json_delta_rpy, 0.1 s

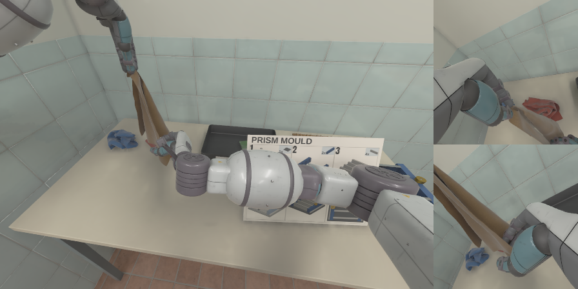R 648 256 196, 28 86 -42, 95 -31 -1, 25, tips 21 36 154, 30 81 155, 6 82 155. L 702 304 450, 4 2 -100, -89 -44 -5, 0, tips 21 -46 154, 30 -65 155, 6 -61 155. Base. Head 6 40. Camera 210 8 589, 76 7 -64, 10 -100 0

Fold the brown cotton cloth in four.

{"right": {"position": {"x": 0.9, "y": -0.4, "z": 0.0}, "grip": 0.14, "thumb": {"thumb_x": 0.1, "thumb_y": 1.3, "thumb_z": 0.0}, "index": {"index_x": 0.0, "index_y": -1.5, "index_z": 0.0}, "middle": {"middle_x": 0.0, "middle_y": -1.5, "middle_z": 0.0}}}
